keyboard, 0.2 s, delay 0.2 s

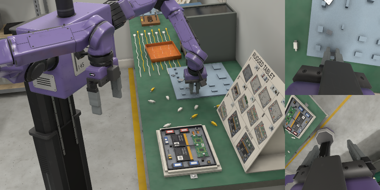R -148 549 1023, 0 100 0, -49 0 -87, 94. L 167 854 1639, -2 94 35, 100 0 7, 17. Base. Camera 882, -4 46 88, 100 8 0

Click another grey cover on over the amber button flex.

L> a5 r18 s37 k2 q10 l1 x3
